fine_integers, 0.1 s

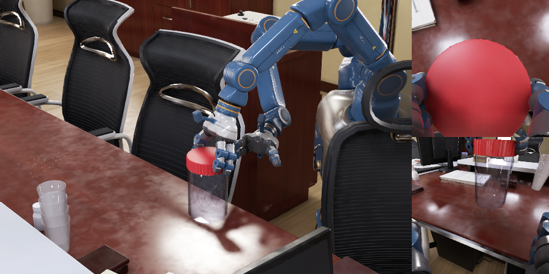R 419 337 120, 39 90 -16, 92 -40 0, 115, tips 0 -80 111, 15 76 115, -15 76 115. L 529 511 206, 37 25 -89, 56 -83 0, 102, tips 0 61 118, 16 -62 117, -16 -64 119. Camera 473 1911 873, 4 -92 -40, -100 -4 -2
41912,33736,12010,-16476,-10788,-13999,11460,0,-7956,11071,1526,7646,11461,-1526,7646,11461,52882,51087,20643,-28031,-8602,-6610,10163,0,6096,11799,1597,-6218,11734,-1561,-6437,11893

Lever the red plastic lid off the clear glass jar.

42277,34227,11869,-16610,-10667,-14106,11460,0,-7957,11070,1526,7976,11212,-1526,7976,11212,52503,50571,20795,-27939,-8712,-6714,8683,0,4026,11975,1487,-3830,11855,-1385,-5393,12198
